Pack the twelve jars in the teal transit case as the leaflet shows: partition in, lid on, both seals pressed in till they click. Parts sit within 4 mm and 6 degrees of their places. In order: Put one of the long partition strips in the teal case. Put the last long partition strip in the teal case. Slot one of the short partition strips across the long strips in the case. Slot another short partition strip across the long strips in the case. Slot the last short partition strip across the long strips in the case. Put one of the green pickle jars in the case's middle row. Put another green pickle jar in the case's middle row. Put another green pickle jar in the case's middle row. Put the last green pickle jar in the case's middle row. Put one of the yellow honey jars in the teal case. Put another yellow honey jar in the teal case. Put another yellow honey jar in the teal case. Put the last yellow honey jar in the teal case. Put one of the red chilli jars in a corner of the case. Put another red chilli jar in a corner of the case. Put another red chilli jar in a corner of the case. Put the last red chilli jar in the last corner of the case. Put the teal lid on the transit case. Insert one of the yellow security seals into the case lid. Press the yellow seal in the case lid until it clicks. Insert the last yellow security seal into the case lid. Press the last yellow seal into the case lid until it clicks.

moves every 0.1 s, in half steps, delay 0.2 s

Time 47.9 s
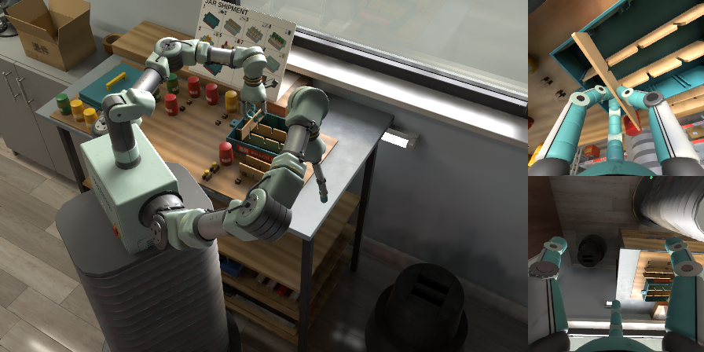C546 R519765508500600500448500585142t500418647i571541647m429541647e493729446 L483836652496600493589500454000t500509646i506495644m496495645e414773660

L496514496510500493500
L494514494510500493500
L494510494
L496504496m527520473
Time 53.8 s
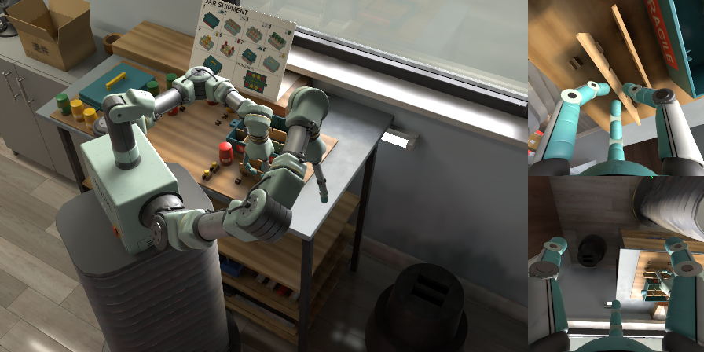C546 R519765508500600500448500585142t500418647i571541647m429541647e493729446 L489850596500600500553500585024t500520646i517490647m483490646e439792645

hold
hold
Lt500496500i496502500m503502500
Lm504502500
Lt500496500i496502500m504502500
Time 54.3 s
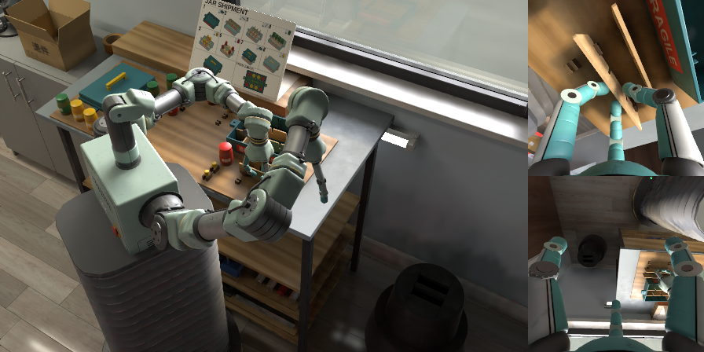C546 R519765507500600500448500585142t500418647i571541647m429541647e492729446 L489850596500600500553500585022t500519646i516491647m483490646e439793645

Lt500496500i496503500m504502500
Lt500496500i496503500m504502500
Lt500496500i495503500m504503500
Lt500496500i495503500m504503500
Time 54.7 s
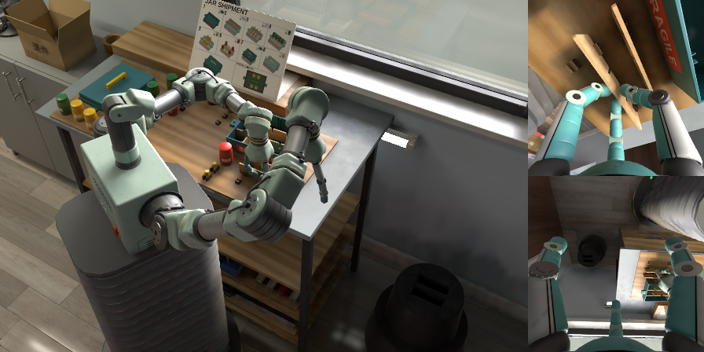C546 R519765507500600500448500585142t500418647i571541647m429541647e493729446 L489850596500600500553500585011t500513646i511494647m488493647e439793645

Lt500501500i499500500m504503500
Lt500501500m505503500
Li501500499m505503500
Lt500494497i492505496m507504496
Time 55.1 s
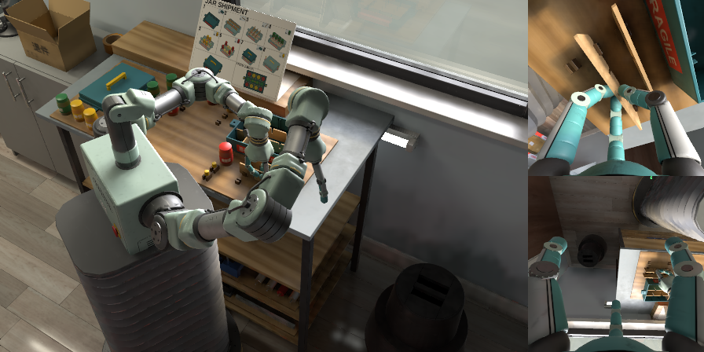C546 R519765507500600500448500585142t500418647i571541647m429541647e493729446 L489850596500600500553500585007t500513647i509494647m492495647e439793646

Lt500483491i479513486m519512485
Lt500474483i469518474m528517473
Lt500472481i468519470m531519469
L498496500t500473482
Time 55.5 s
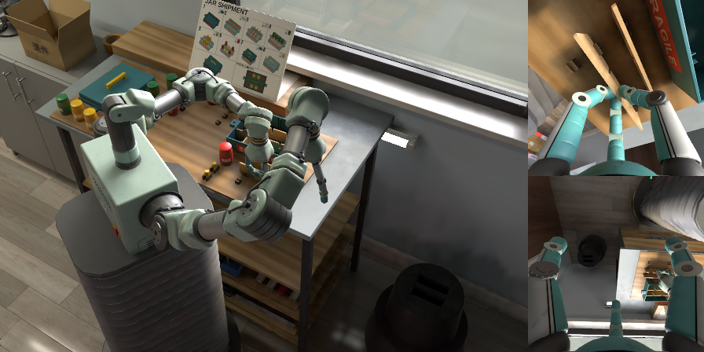C546 R519765507500600500448500585142t500418647i571541647m429541647e493729446 L489850596500600500553500585000t500511646i505497645m495497646e439793645

L498484500
L498468500
L498442506
L499426512500502500500
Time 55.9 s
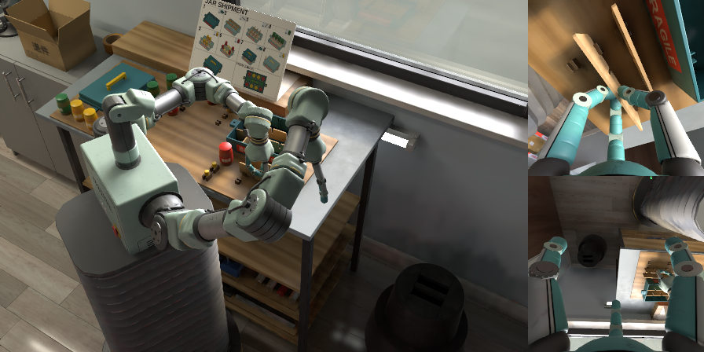C546 R519765507500600500448500585142t500418647i571541647m429541647e493729446 L489847596500600500553500585000t500510645i505497645m495497646e439792645

L502422528498518500500
L502434540498536500500
L505448552496554500500e479460515
L506462560496564500500
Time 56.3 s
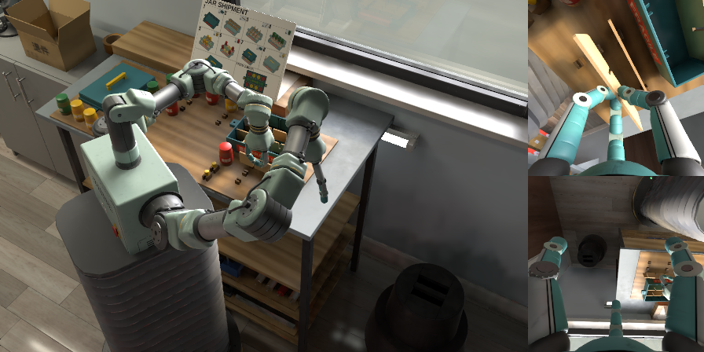C546 R519765507500600500448500585142t500418647i571541647m429541647e492729446 L489836600500600500560500580000t500510645i505497645m495497646e437783647

L506472564496568500500
L506478568498570500500
L506482568498572500500
L508486570496572500500
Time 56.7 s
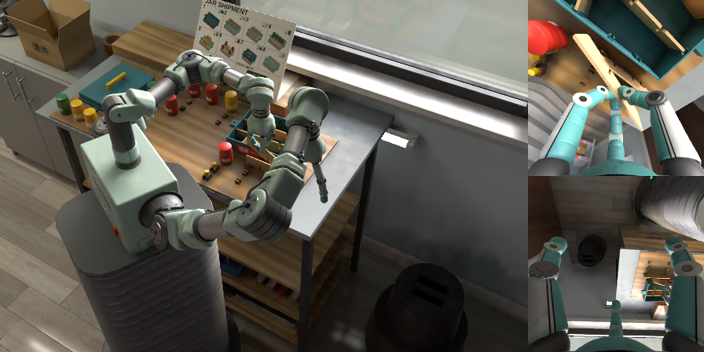C546 R519765508500600500448500585142t500418647i571541647m429541647e493729446 L491831610499600498586502551000t500510645i505497645m495497646e433777650

L508490570496572498500
L508492570496572498500
L506494570496572498500
L506494570496572498500
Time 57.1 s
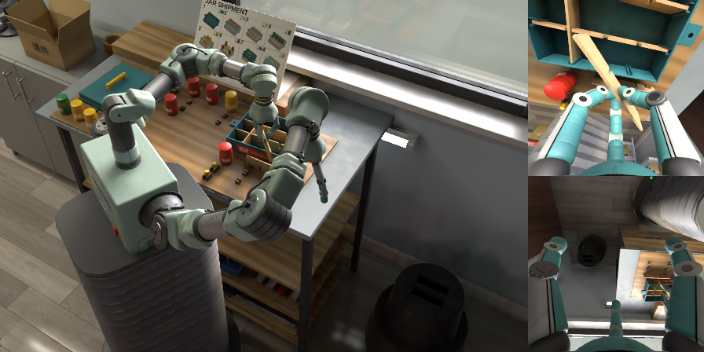C546 R519765508500600500448500585142t500418647i571541647m429541647e492729446 L493829624498600496600503506000t500510645i505497645m495497646e429773652

L508496570496572496500
L508498570496570496500
L508500572496556498500
L506506570498538498500
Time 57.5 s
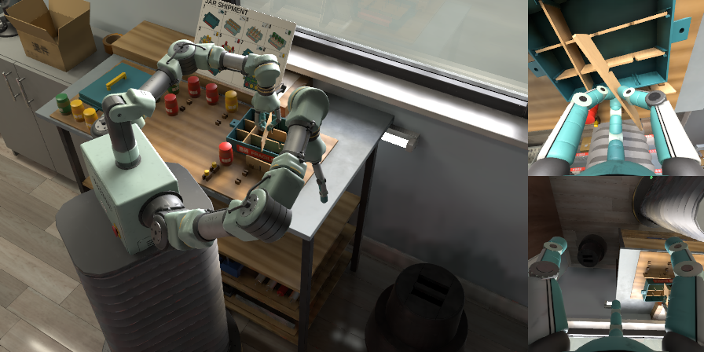C546 R519765508500600500448500585142t500418647i571541647m429541647e492729446 L495829636497600494593501464000t500510645i505497645m495497646e427771653

L505512552500520498500
L502516532
L499512514
hold
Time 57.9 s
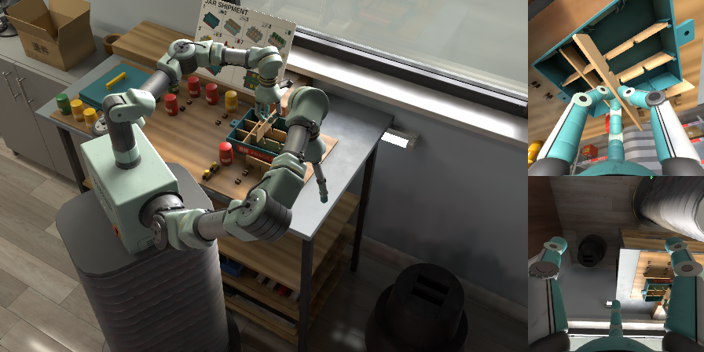C546 R519765508500600500448500585142t500418647i571541647m429541647e492729446 L496831644497600494588500453000t500510645i505497645m495497646e427771653

L498500500500500500500
hold
hold
hold
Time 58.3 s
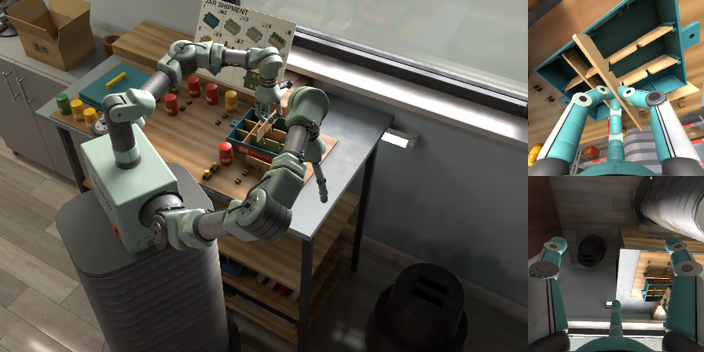C546 R519765508500600500448500585142t500418647i571541647m429541647e492729446 L496832645497600494588500453000t500510645i505497645m495497646e427772653

L496504498500502500500
L496512496
L496520498
L498520500
L500514504
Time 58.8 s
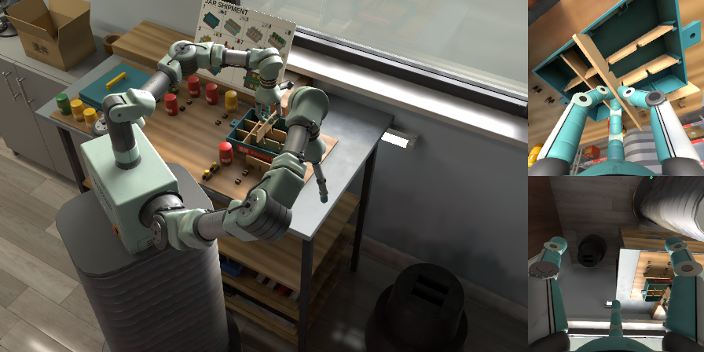C546 R519765508500600500448500585142t500418647i571541647m429541647e492729446 L496834644496600494588500452000t500510645i505497645m495497646e427773653

L502508508
L500506506504500498500
L498508500508500496500
L494512496512500493500m531518470
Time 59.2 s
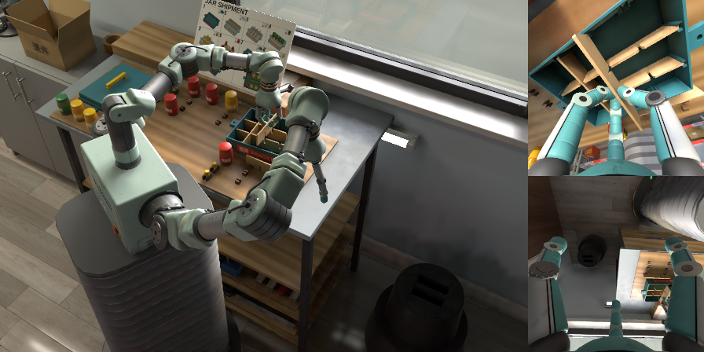C546 R519765508500600500448500585142t500418647i571541647m429541647e492729446 L496837645496600494588500452000t500510645i505497645m495497646e428774653

L492514494510500493500
L494510494
hold
L498500498502500500500
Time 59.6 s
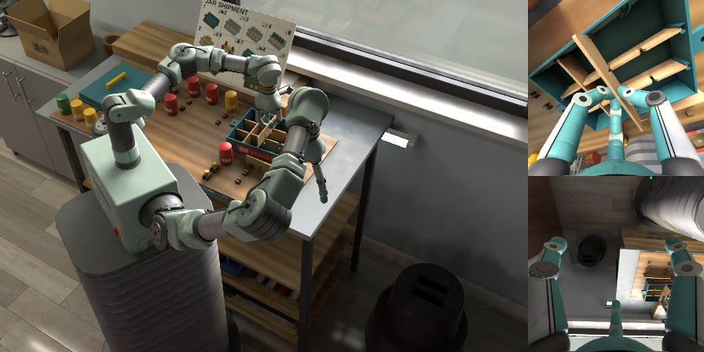C546 R519765508500600500448500585142t500418647i571541647m429541647e492729446 L496839645499600499588500452000t500510645i505497645m495497646e426775654

L496498498
hold
hold
L498508500
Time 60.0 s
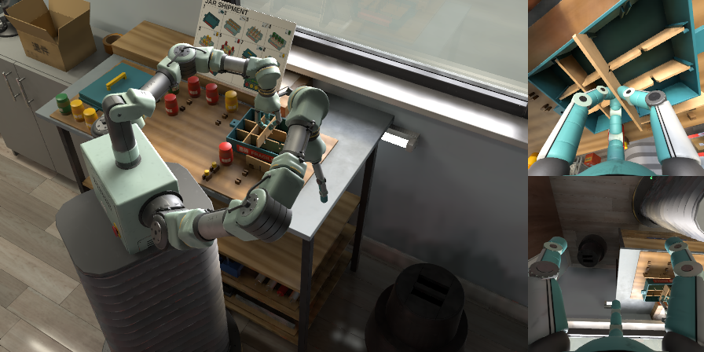C546 R519765508500600500448500585142t500418647i571541647m429541647e492729446 L496839644500600500588500452000t500510645i505497645m495497646e426775654

L498522500
L498538500
L496544498
L496542498
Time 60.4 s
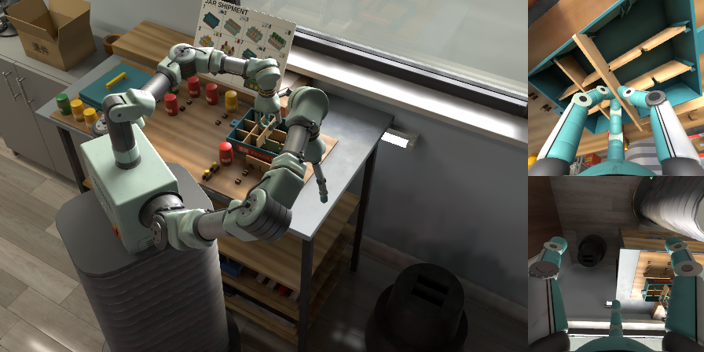C546 R519765508500600500448500585142t500418647i571541647m429541647e492729446 L496842644500600500588500452000t500510645i505497645m495497646e426777655

L498532498
L498518500
hold
hold
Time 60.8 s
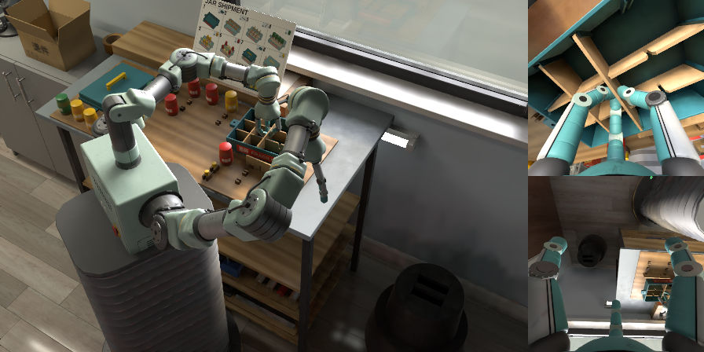C546 R519765508500600500448500585142t500418647i571541647m429541647e492729446 L496849644499600500588501452000t500510645i505496645m495497646e426781655

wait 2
Lt500480488i476515480m525515479
Lt500493496i491506494m509506494
L498496500t500501500i501500500m499500500
Lt500502500i502499500m499499500
L498498500t500503500i503499500m498499500
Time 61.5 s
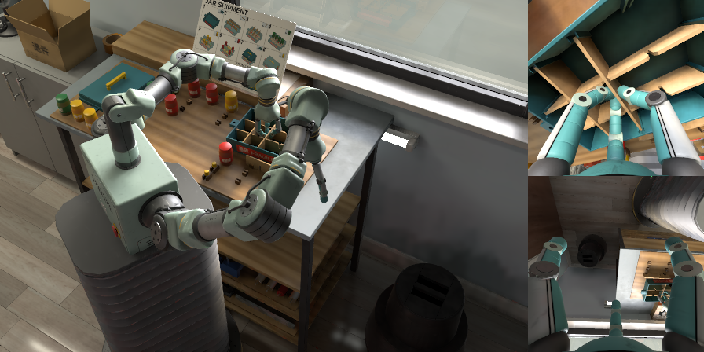C546 R519765508500600500448500585142t500418647i571541647m429541647e492729446 L496849644500600500588500452002t500512646i506496646m494496646e426781655

L498496500t500503500i504499500m497499500
L498484500t500505500i508497501m492496500
L498468498t500502500i511496501m490496500
L498454492i512496502m489496501
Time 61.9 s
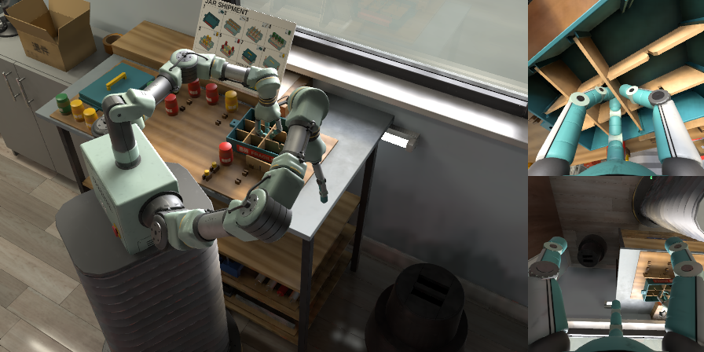C546 R519765508500600500448500585142t500418647i571541647m429541647e492729446 L496848644500600500588501452007t500516646i507494645m492494646e426781655

L497448482500504500500t500500501i504498501m496499501
L496456468500518500500i500500501m500500501
L495470456500534500500i498501500m502501500
L497484448500554500500
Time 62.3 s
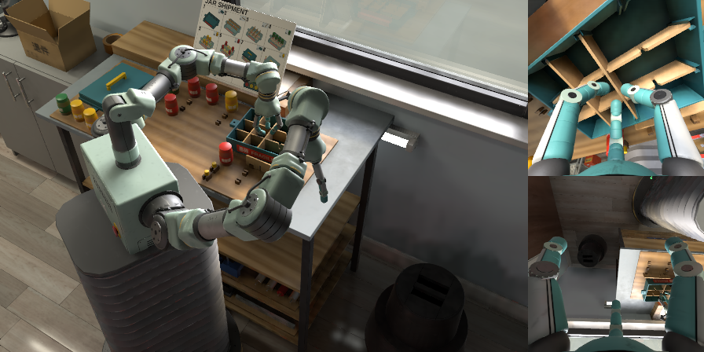C546 R519765508500600500448500585142t500418647i571541647m429541647e492729446 L496840641500600501585500447020t500517647i516491647m484491647e426776654

L497492448498566500500
L497494450498572500500
L497494452498574500500
L497496452500574500500e517498487
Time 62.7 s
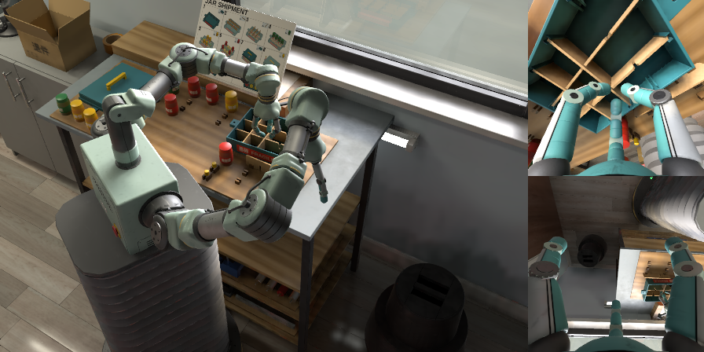C546 R519765508500600500448500585142t500418647i571541647m429541647e492729446 L496839632500600500559500419019t500517647i515492647m485492647e428773653

L495496452500576500500
L495498452500574500500
L497498452500574500500
L497500452500574500500
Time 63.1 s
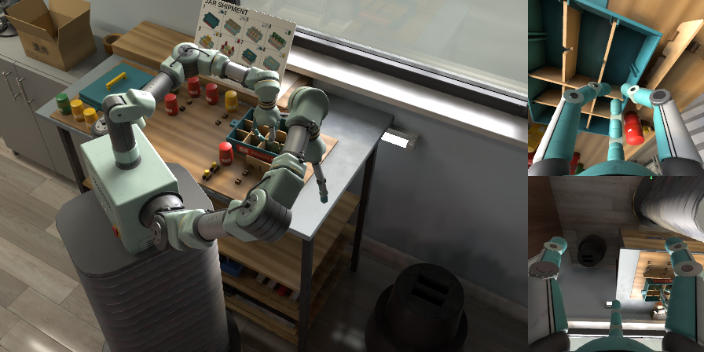C546 R519765508500600500448500585142t500418647i571541647m429541647e492729446 L496839625500600500524500403019t500517647i515492647m485492647e430772651

L497500452500576500500
L495500450498576500500
L497502450498572500500
L497506450498564500500
